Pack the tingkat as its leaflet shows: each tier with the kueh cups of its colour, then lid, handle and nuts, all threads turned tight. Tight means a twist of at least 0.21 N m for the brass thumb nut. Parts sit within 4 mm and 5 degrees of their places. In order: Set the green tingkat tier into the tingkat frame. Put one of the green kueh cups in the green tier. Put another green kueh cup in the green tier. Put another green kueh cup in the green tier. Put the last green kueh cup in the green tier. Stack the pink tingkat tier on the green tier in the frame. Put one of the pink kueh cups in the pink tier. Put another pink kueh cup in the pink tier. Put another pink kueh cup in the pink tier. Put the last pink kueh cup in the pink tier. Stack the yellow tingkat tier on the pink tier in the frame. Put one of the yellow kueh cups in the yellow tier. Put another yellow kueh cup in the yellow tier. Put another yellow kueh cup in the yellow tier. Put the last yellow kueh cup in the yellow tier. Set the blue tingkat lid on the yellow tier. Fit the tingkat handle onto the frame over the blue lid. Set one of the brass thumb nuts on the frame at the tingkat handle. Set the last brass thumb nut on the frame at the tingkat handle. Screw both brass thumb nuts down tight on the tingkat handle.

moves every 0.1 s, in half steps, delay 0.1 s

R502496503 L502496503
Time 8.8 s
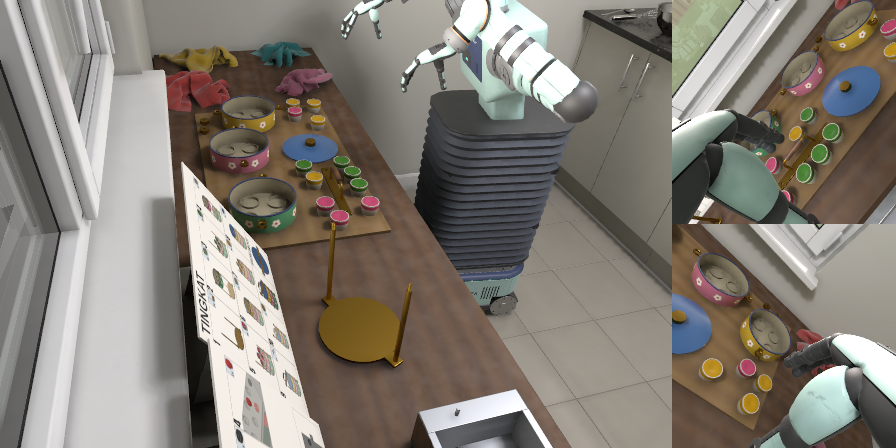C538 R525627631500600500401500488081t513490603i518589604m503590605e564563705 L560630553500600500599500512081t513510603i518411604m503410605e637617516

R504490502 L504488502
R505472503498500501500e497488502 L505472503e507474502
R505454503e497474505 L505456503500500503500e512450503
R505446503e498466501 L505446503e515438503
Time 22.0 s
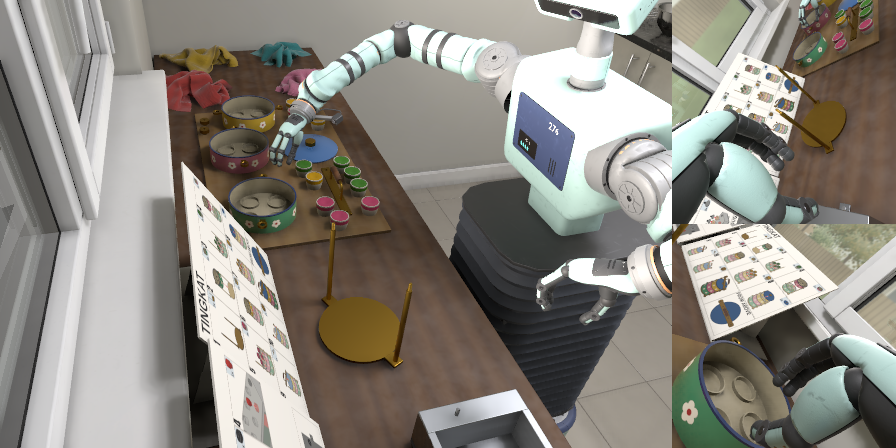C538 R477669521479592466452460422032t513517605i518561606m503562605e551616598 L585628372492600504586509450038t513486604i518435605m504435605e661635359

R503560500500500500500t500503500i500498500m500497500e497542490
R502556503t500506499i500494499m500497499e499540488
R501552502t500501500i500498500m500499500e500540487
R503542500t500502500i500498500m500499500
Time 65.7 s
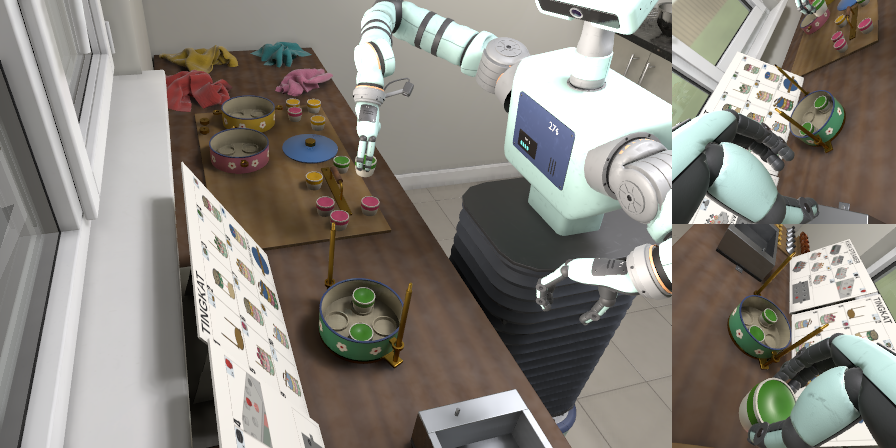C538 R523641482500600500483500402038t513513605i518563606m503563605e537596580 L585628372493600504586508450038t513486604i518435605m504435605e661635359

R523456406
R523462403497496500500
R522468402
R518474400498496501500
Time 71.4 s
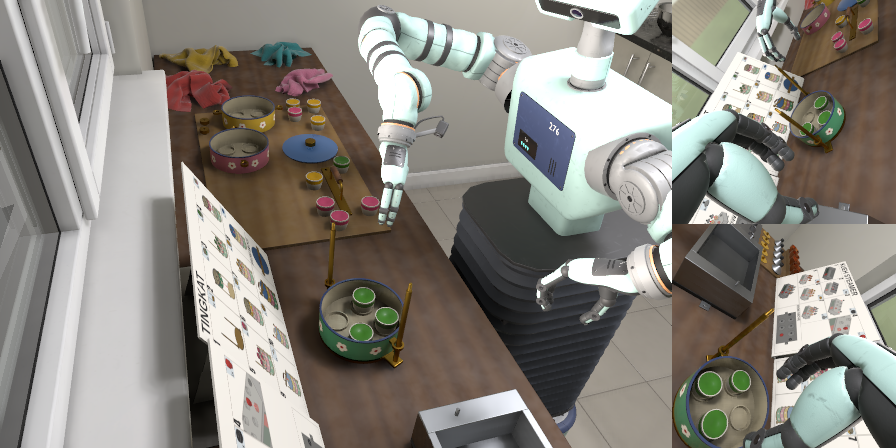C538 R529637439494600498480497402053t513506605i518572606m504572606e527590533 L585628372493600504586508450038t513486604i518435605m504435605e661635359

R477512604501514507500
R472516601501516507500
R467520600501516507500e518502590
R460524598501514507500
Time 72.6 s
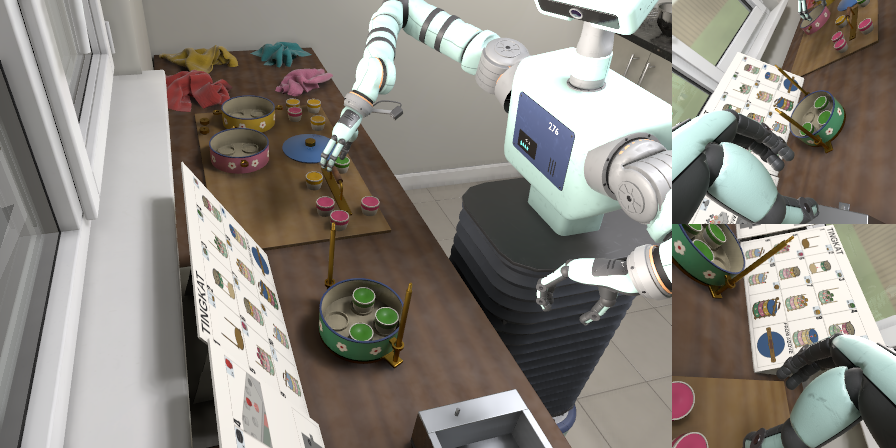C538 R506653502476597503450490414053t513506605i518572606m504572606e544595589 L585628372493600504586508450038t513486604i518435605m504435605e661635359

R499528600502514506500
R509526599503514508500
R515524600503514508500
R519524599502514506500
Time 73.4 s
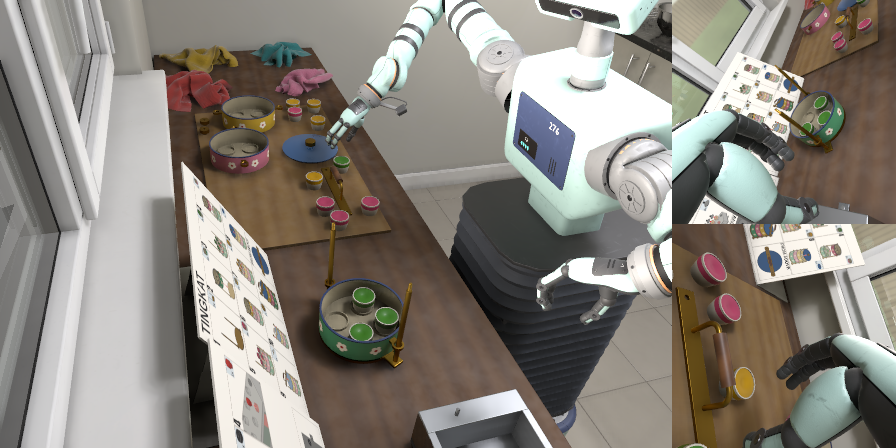C538 R512666546468594512434487426053t513506605i518572606m504572606e576590609 L585628372493600504586508450038t513486604i518435605m504435605e661635359

R510556548502508503500
R504552525
R503538508501500502500
R503518500
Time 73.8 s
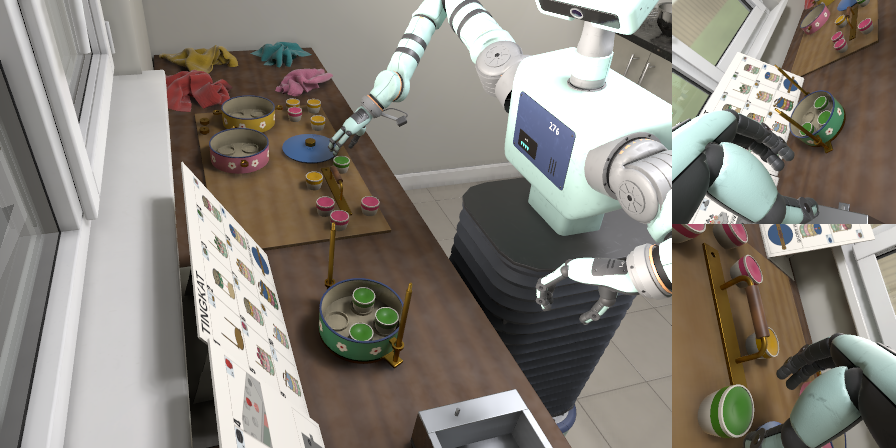C538 R513677555467593515431487429053t513506605i518572606m504572606e578590610 L585628372493600504586508450038t513486604i518435605m504435605e661635359

R503502500
hold
hold
hold
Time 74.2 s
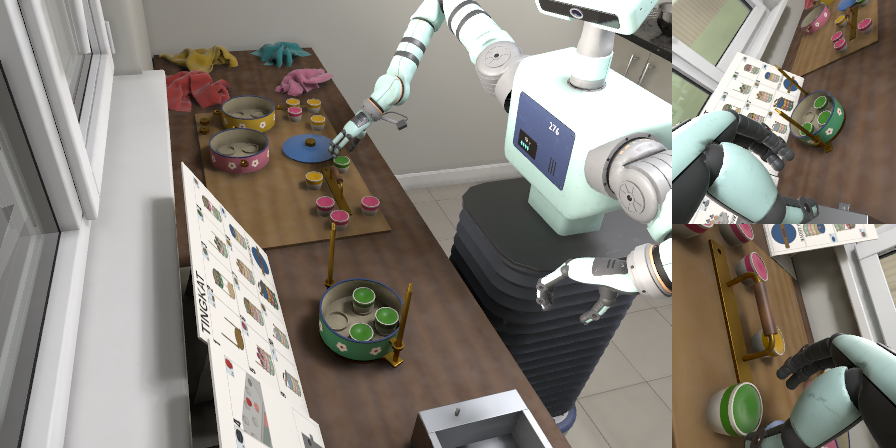C538 R514679555466593514431486429053t513506605i518572606m504572606e577591610 L585628372493600504586508450038t513486604i518435605m504435605e661635359

hold
R500498500
hold
hold
R502516499
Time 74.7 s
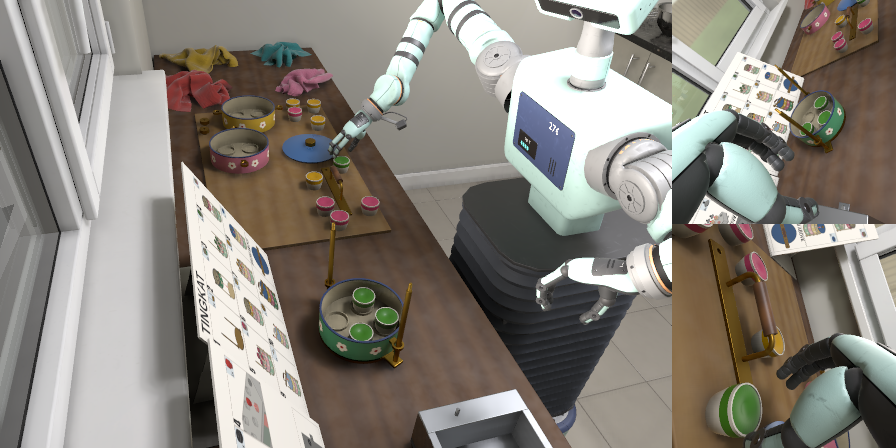C538 R513679555466593515431486429053t513506605i518572606m504572606e576592610 L585628372493600504586508450038t513486604i518435605m504435605e661635359

R502534499500502500500
R500538500
R503534500
R503518500
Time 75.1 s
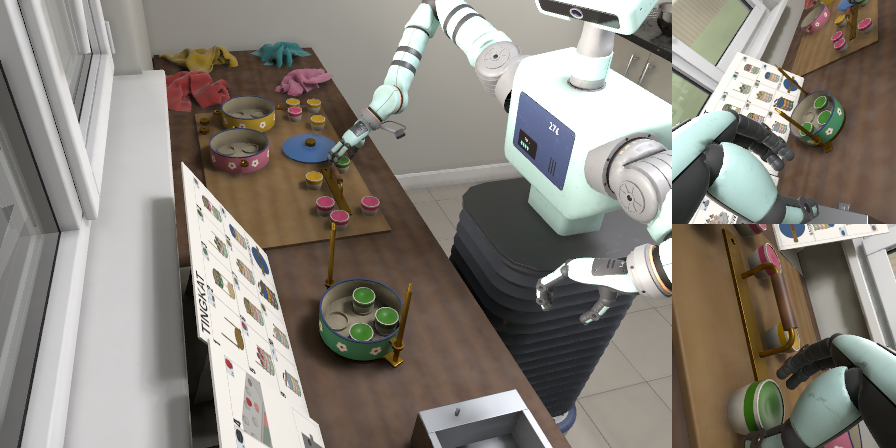C538 R513686555467593515431486429053t513506605i518572606m504572606e573595610 L585628372493600504586508450038t513486604i518435605m504435605e661635359

R503504500
hold
hold
Rt500502500i500498500m500497500
Rt500505500i500496500m500495500
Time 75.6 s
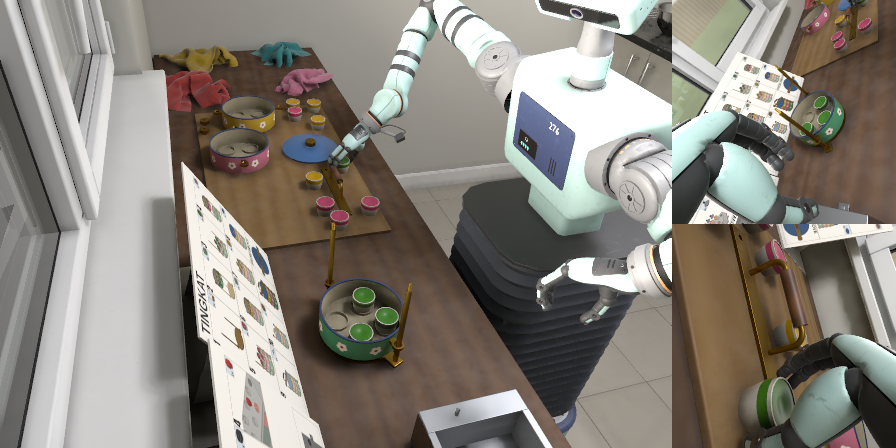C538 R513688555467593515431486429053t513506605i518572606m504572606e571597609 L585628372493600504586508450038t513486604i518435605m504435605e661635359

Rm500495500
Ri500496500m500494500
Rt499504500i500495500m500494500
Rt499504500i500495500m500494500
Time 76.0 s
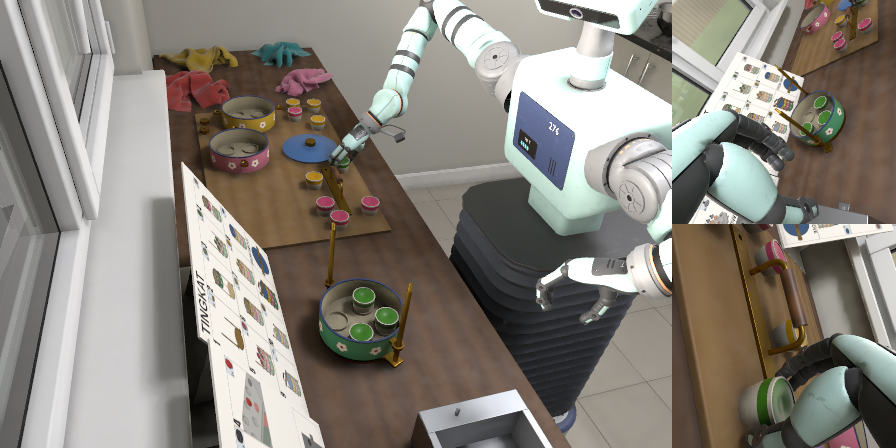C538 R513688555467593515431486429043t513511605i518568606m504565606e571597609 L585628372493600504586508450038t513486604i518435605m504435605e661635359

Rt500499500i500495500m500499500
Ri500494500m500500499
Rt500502500i500498500m500497499
Rt500508499i500497499m500496499
Rt500511499i500497499m500496499
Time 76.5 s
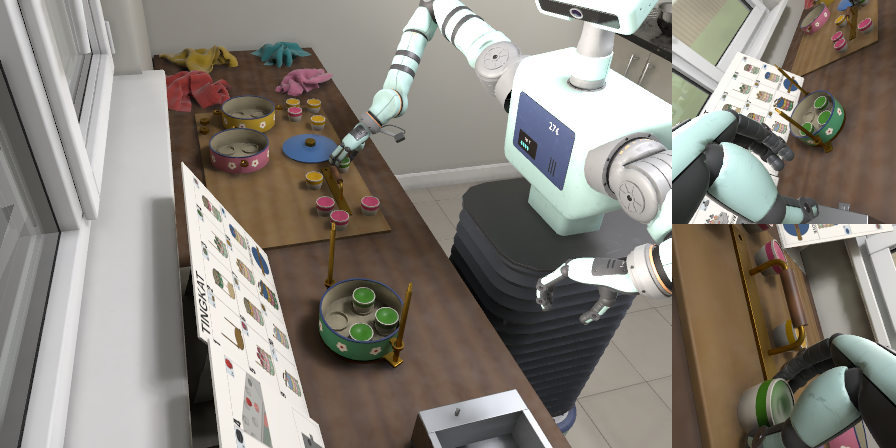C538 R513688555467593515431486429041t513509605i518562606m504563605e571597609 L585628372493600504586508450038t513486604i518435605m504435605e661635359

hold
R501494502i500495499m500496499
R501478502
R502458499m500495499
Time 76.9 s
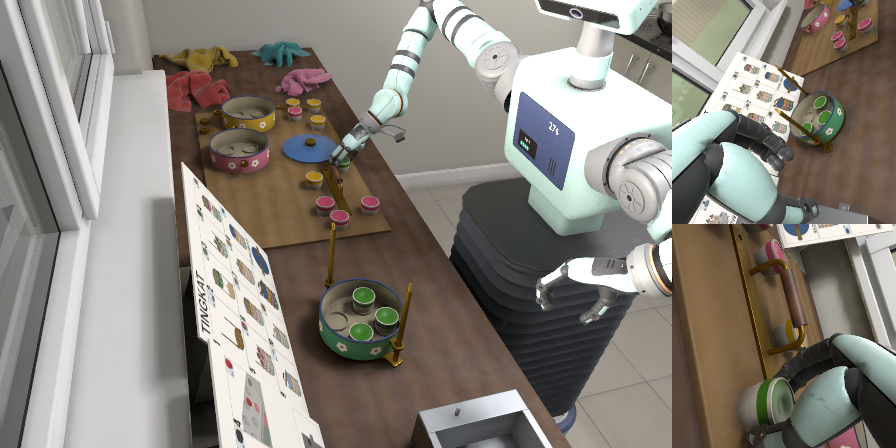C538 R513688555467593515431486429039t513511605i518563605m504563605e571597609 L585628372493600504586508450038t513486604i518435605m504435605e661635359

R501434494498498501500
R496418485t501510499
R489416463500494500500t501511498i499494499
R482426438500490500500t501513498m500495499
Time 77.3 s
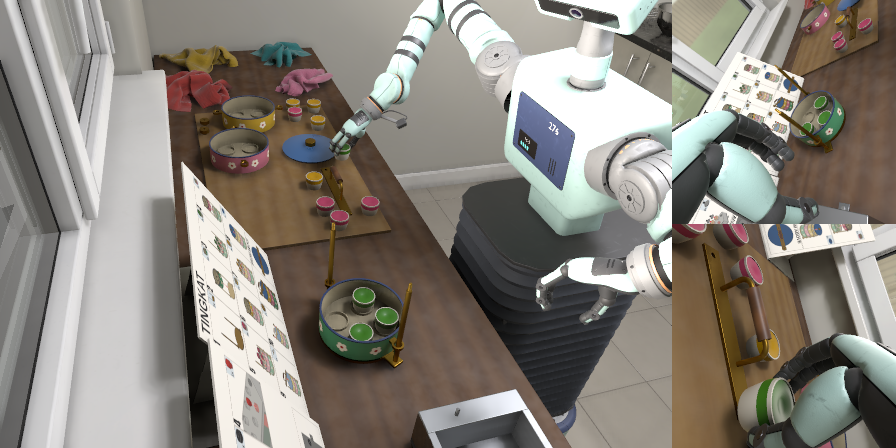C538 R513675553466593514431486429039t513511605i518562605m503562605e577590610 L585628372493600504586508450038t513486604i518435605m504435605e661635359

R476440417500488500500
R473454407500488500500i500493499e434518478
R472460403500488500500t500512499
R472460403498488501500
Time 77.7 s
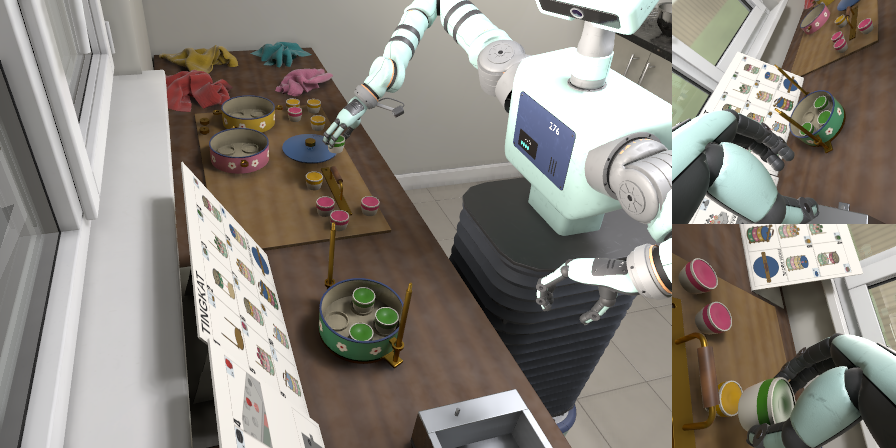C538 R507662536465593512437486423038t513512604i518562605m503562605e570592607 L585628372493600504586508450038t513486604i518435605m504435605e661635359

R477460403498488501500
R483458404498486501500
R489456402498486501500e434496442
R496456401500486500500
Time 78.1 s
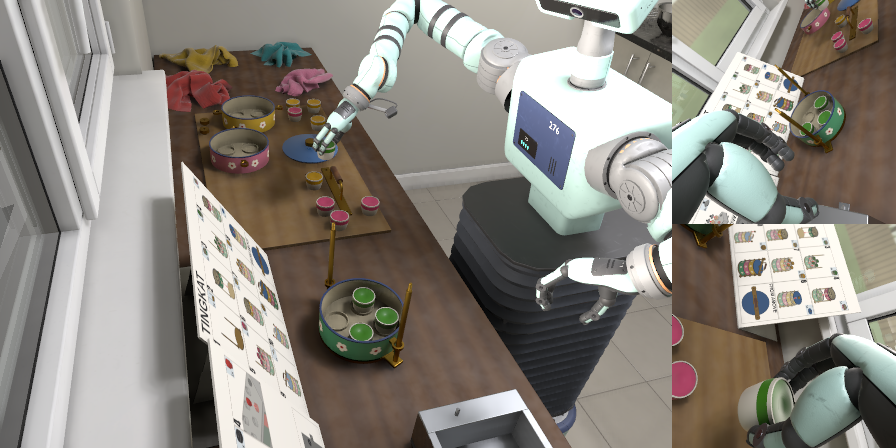C538 R501653514464593508445486417038t513511605i518562605m503562605e553595597 L585628372493600504586508450038t513486604i518435605m504435605e661635359

R505454402500486500500
R513454403498484501500
R523454406498484501500
R527454408498486501500
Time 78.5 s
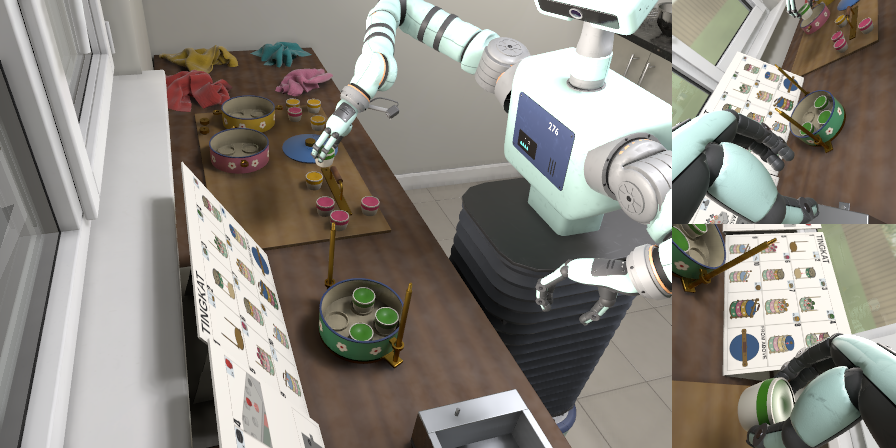C538 R501644492464593504455486412038t513511605i518562605m503562605e540592583 L585628372493600504586508450038t513486604i518435605m504435605e661635359

R530456408498486501500
R530460405500484500500e470476419
R526464403499484498500e476478414
R522470402497484500500
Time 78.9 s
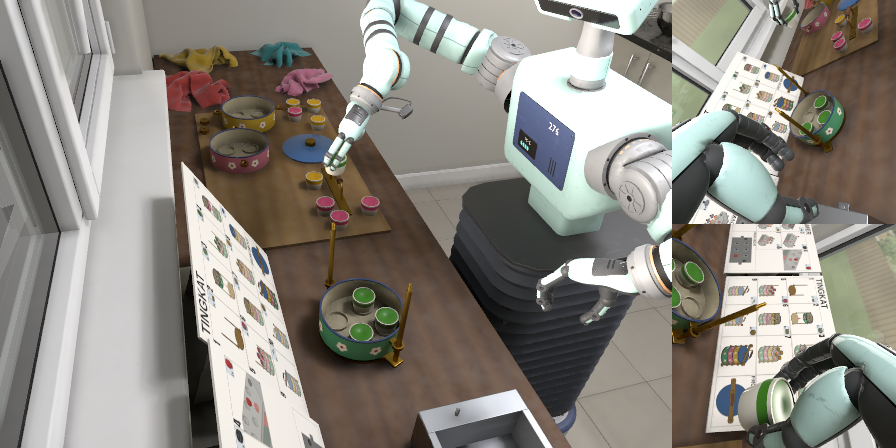C538 R507635470463593501465487407038t513511605i518562605m503562605e532588566 L585628372493600504586508450038t513486604i518435605m504435605e661635359

R518476400498484501500
R512482399498484501500
R507488395498484501500
R503494396498484501500
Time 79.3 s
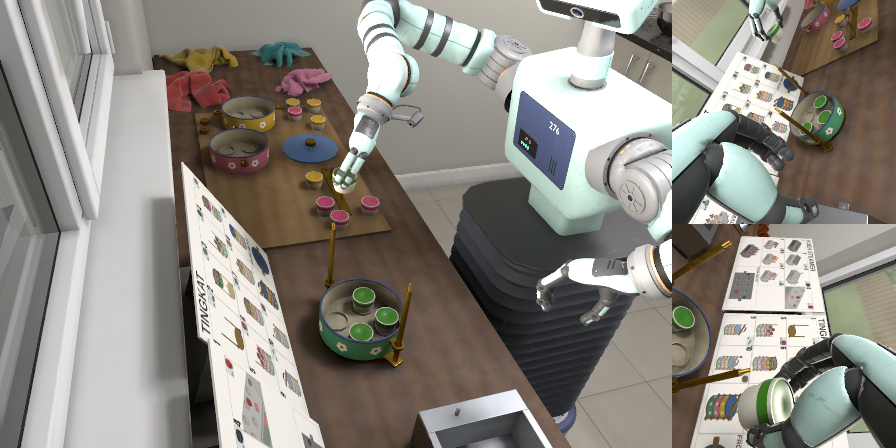C538 R511630447464593496476487404038t513511605i518562605m503562605e528586545 L585629372493600504586508450038t513486604i518435605m504435605e661635359

R500500396497484500500t499512498
R499512402497486500500
R498546430497490502500
R498580458497492502500
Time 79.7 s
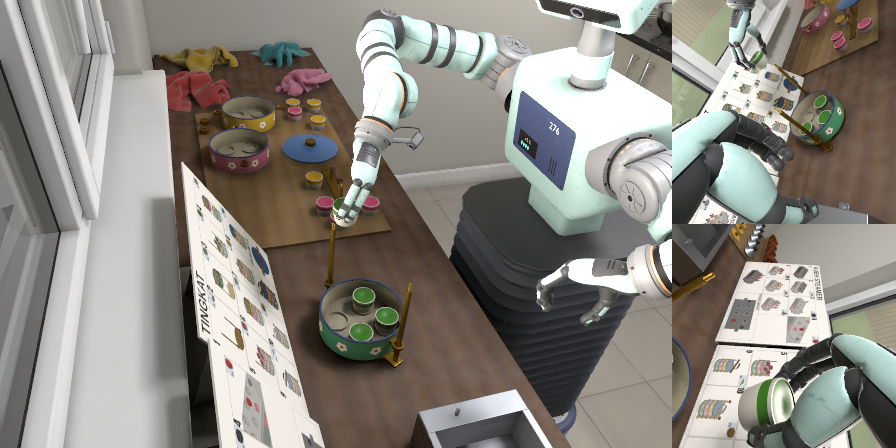C538 R511631423465593492488487402038t512511604i518562605m503562605e529590524 L585629372493600504586508450038t513486604i518435605m504435605e661635359

R498598484e496564475
R498606501e495562491
R499608506
R501606504
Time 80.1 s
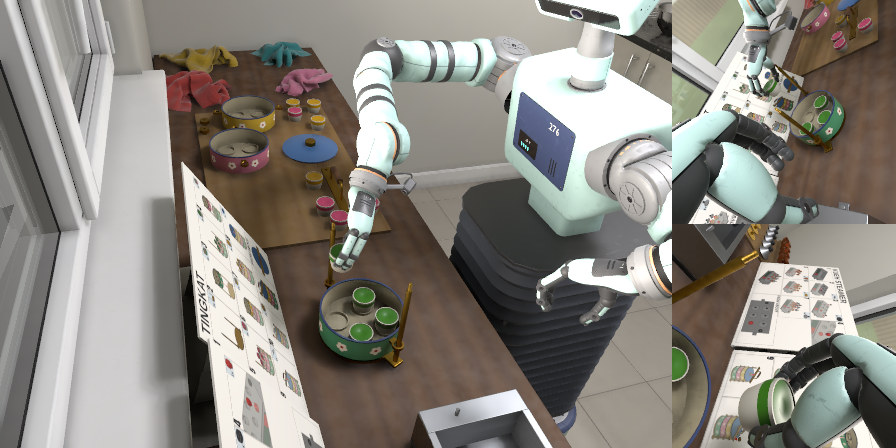C538 R510652417465593490491486401038t512511604i518562605m503562605e528603518 L585629372493600504586508450038t513486604i518435605m504435605e661635359

R502596503
R502584503
R502564503
R501542504
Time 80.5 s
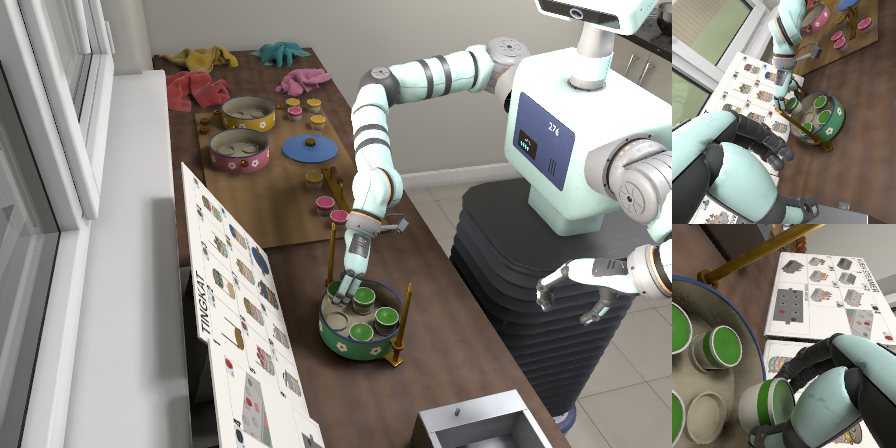C538 R510674417465593490491486401038t512511604i518562605m503562606e529618516 L585629372493600504586508450038t513486604i518435605m504435605e661635359

R502518503
R501502504
hold
hold
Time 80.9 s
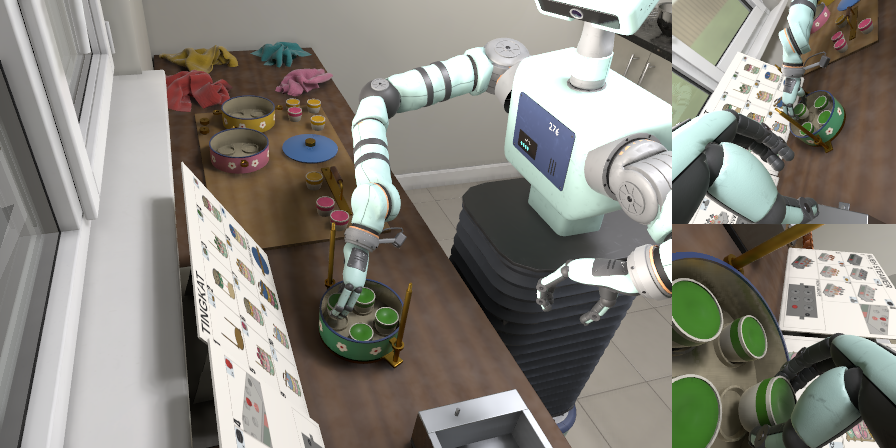C538 R510680417465593490491486401038t512512604i518562605m503562605e530622516 L585628372493600504586508450038t513486604i518435605m504435605e661635359

Rt502512499m501495498
hold
hold
R502494503
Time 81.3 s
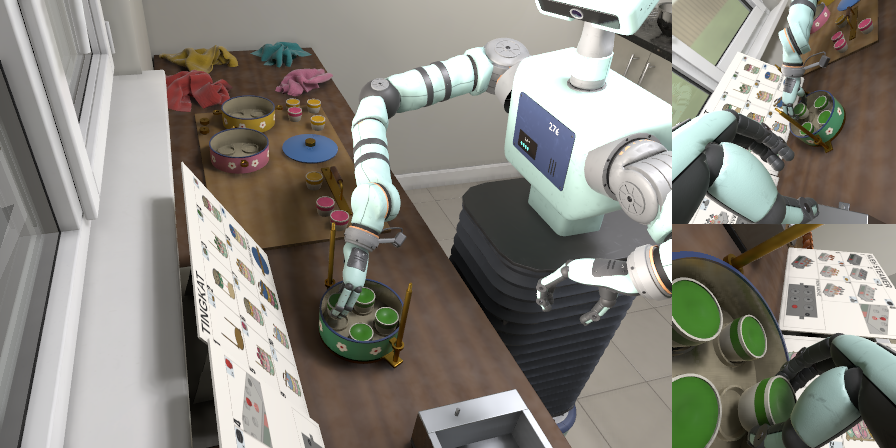C538 R510680417465593490491486401038t513512605i518562605m504562605e530622516 L585629372493600504586508450038t513486604i518435605m504435605e661635359

hold
hold
hold
R501502504502500496500
R500506503503500490500
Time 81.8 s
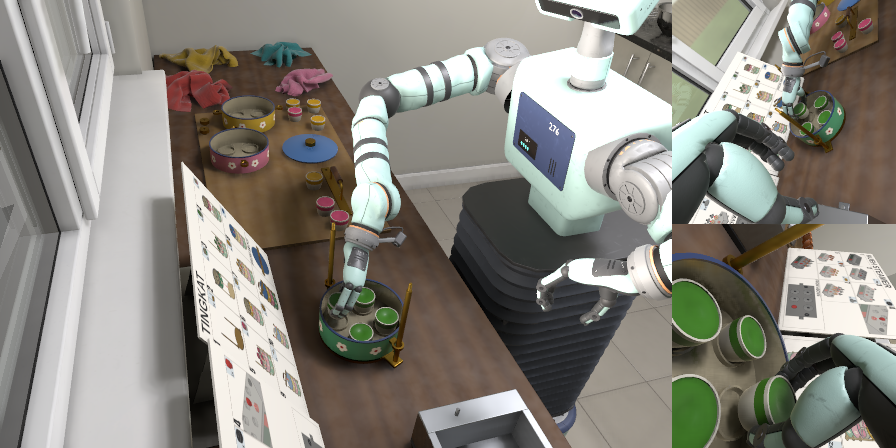C538 R510679417465593490491486401038t513512605i518562605m504562605e530622516 L585629372493600504586508450038t513486604i518435605m504435605e661635359

R500510503503500488500
R500514503503500488500
R501518502501500492500e506502488
R502518503
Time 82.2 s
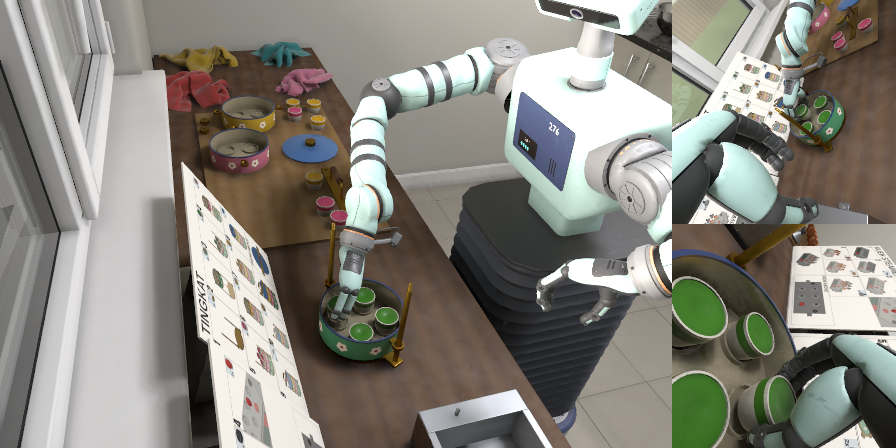C538 R510683418473596492490489401038t513512605i518562605m504562605e530622515 L585629372493600504586508450038t513486604i518435605m504435605e661635359

R502508503
hold
hold
R501496502
R500496500
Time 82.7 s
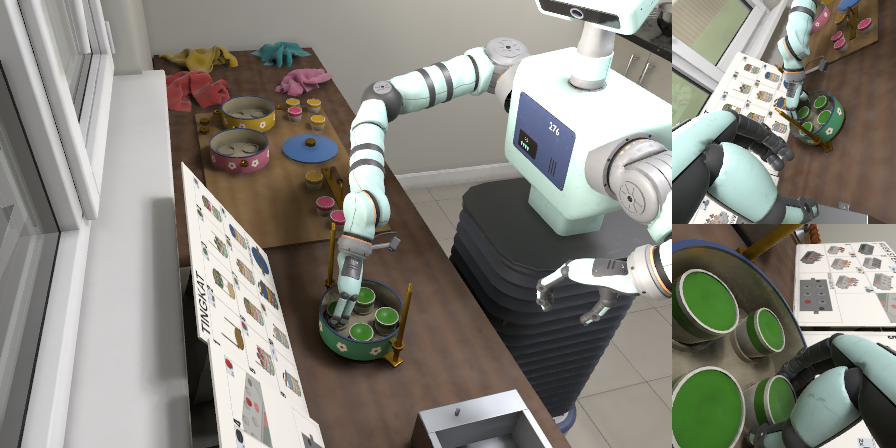C538 R510685418474596492490489401038t513512605i518562605m504562605e531622514 L585629372493600504586508450038t513486604i518435605m504435605e661635359

hold
hold
Rt501509499i499495499m500497499
Rt500503500i500498500m500499500
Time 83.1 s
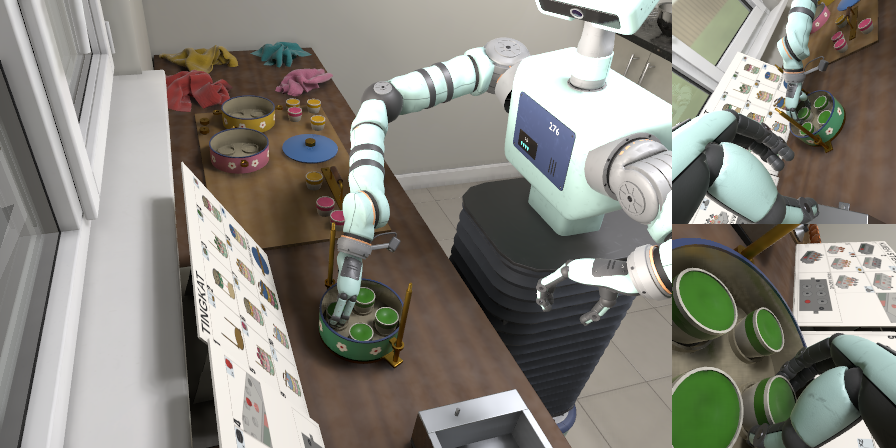C538 R510685417474596492490489401038t513512605i518562605m504562605e531622513 L585629372493600504586508450038t513486604i518435605m504435605e661635359

Rt500499500i500501500m500501500
R502494503t500499500i500501500m500501500
R502480503t500498500i500502500m500502500
R501460502t500498500i500502500m500503500
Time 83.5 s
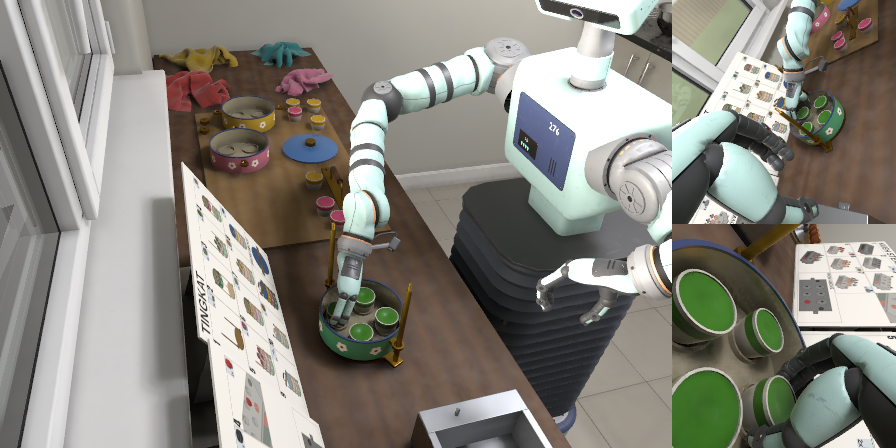C538 R510685417474596492490489401041t513510605i518564605m504563605e531622514 L585629372493600504586508450038t513486604i518435605m504435605e661635359

R501436502t500495500i500507500m500507500
R502416503i500507500m500508500
R502404503t500498500i500506500
R502396503
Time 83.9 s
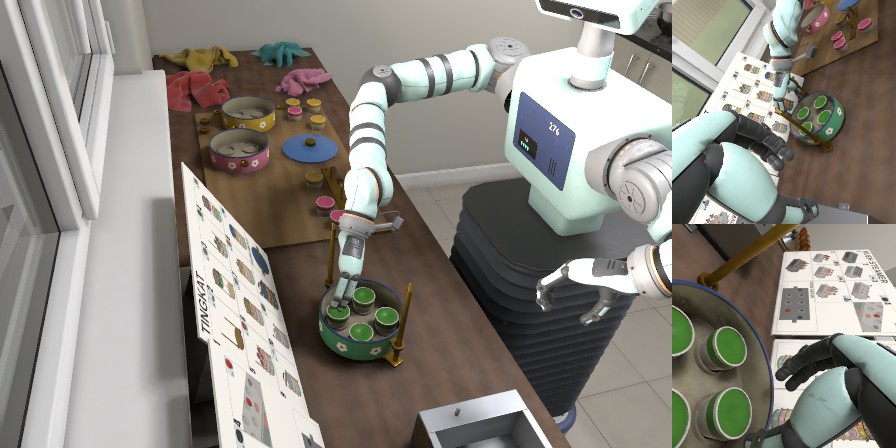C538 R510670417474596492490489401052t513505605i518570605m504570605e529615515 L585629372493600504586508450038t513486604i518435605m504435605e661635359

R502392503t500501500
R501392504e502434503
R496398518499506498500
R488410540499512498500
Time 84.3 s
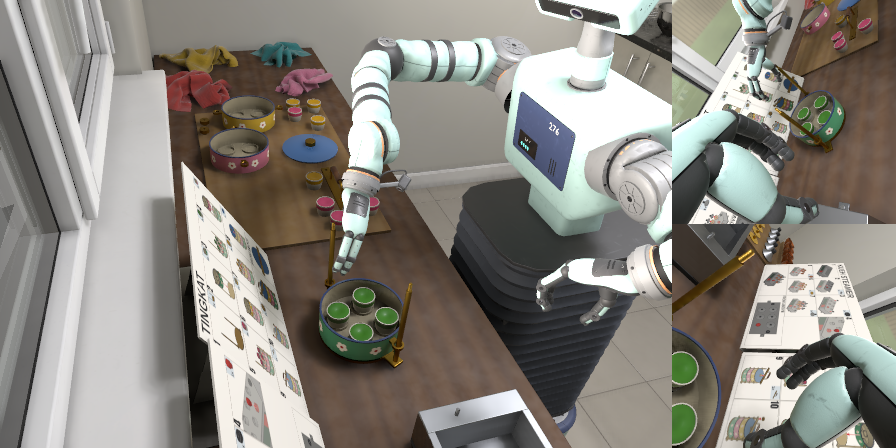C538 R510647418474596492489489401053t513506605i518572605m504572605e529600517 L585629372493600504586508450038t513486604i518435605m504435605e661635359

R480442569496520498500
R472474591495528497500
R468494602492532496500
R466504603492532496500
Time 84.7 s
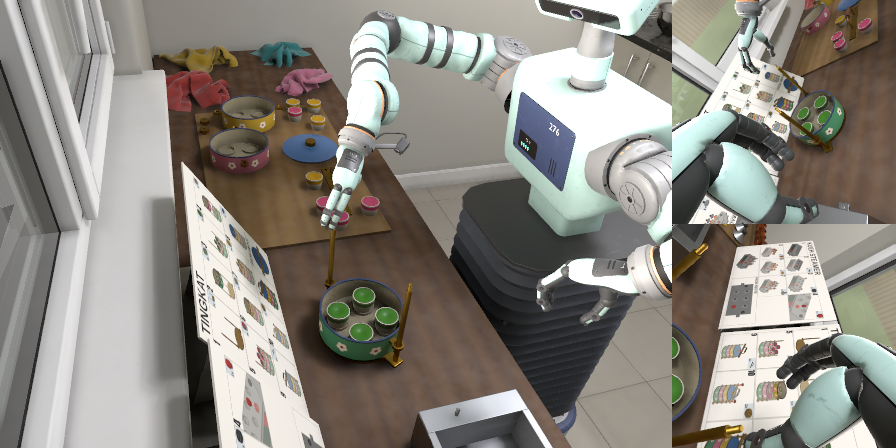C538 R505637434474596493472486405053t513506605i518572605m504572605e527591530 L585628372493600504586508450038t513486604i518435605m504435605e661635359

R468508602493532498500
R468510602493532498500
R468512602493532498500
R469516600493530498500e514506576
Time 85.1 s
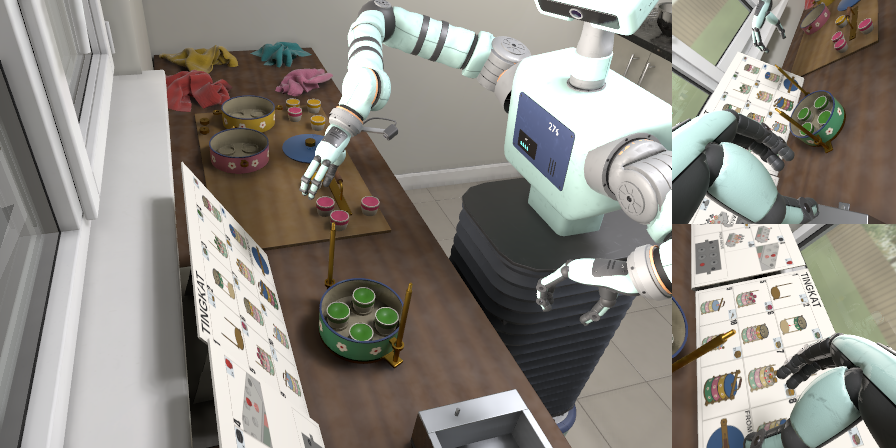C538 R497639456474596493450480416053t513506605i518572605m504572605e527591550 L585629372493600504586508450038t513486604i518435605m504435605e661635359

R469520600494530499500e517506570
R469522600494532499500
R469524600493532501500
R470524597493530501500
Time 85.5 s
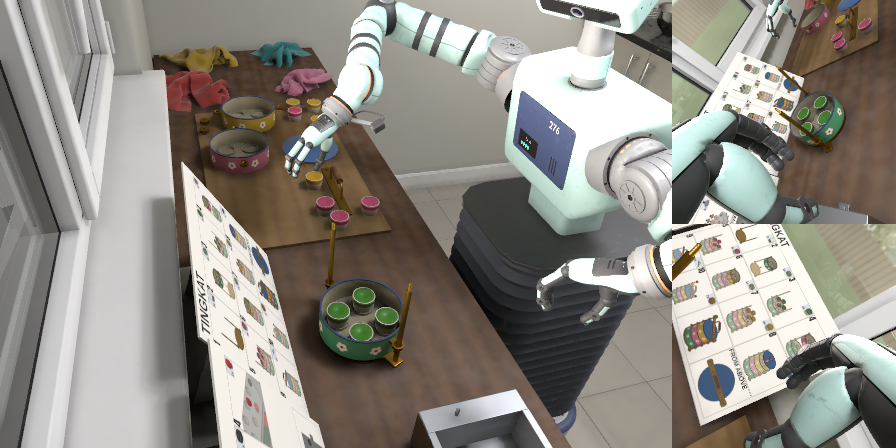C538 R490644478473596494431476431053t513506605i518572605m504572605e531593567 L585628372493600504586508450038t513486604i518435605m504435605e661635359

R470524597494530502500
R470524597494530502500
R470524597494530502500
R470524597494530502500e530506545
